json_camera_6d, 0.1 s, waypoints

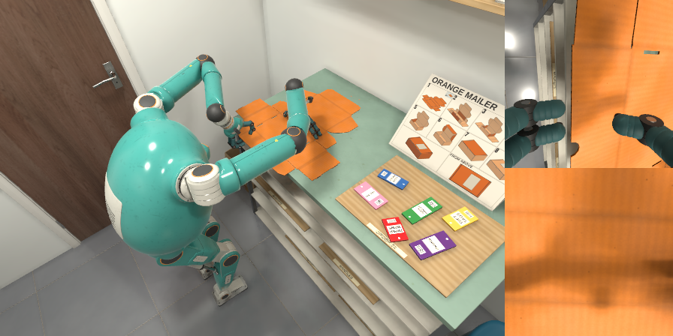R 223 -186 1424, 24 57 79, 63 52 -57, 126, tips 0 -102 125, 12 102 129, -12 102 129. L -23 -129 1376, 49 34 80, 67 -73 -10, 40, tips 0 29 130, 12 -28 131, -12 -28 131. Base. Camera 979, -12 -65 -75
{"right": {"position": [0.223, -0.186, 1.424], "rotation": [0.735, -0.637, 0.233, 0.633, 0.522, -0.572], "gripper": 0.126, "thumb": [0.000, -0.102, 0.125], "index": [0.012, 0.102, 0.129], "middle": [-0.012, 0.102, 0.129]}, "left": {"position": [-0.023, -0.129, 1.376], "rotation": [-0.553, -0.589, 0.590, 0.673, -0.733, -0.100], "gripper": 0.040, "thumb": [0.000, 0.029, 0.130], "index": [0.012, -0.028, 0.131], "middle": [-0.012, -0.028, 0.131]}, "base": [0.000, 0.000, 0.000]}

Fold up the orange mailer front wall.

{"right": {"position": [0.222, -0.182, 1.429], "rotation": [0.746, -0.624, 0.232, 0.627, 0.542, -0.559], "gripper": 0.126, "thumb": [0.000, -0.101, 0.126], "index": [0.012, 0.102, 0.129], "middle": [-0.012, 0.097, 0.132]}, "left": {"position": [-0.023, -0.129, 1.376], "rotation": [-0.554, -0.587, 0.591, 0.673, -0.734, -0.098], "gripper": 0.040, "thumb": [0.000, 0.029, 0.130], "index": [0.012, -0.028, 0.131], "middle": [-0.012, -0.028, 0.131]}, "base": [0.000, 0.000, 0.000]}
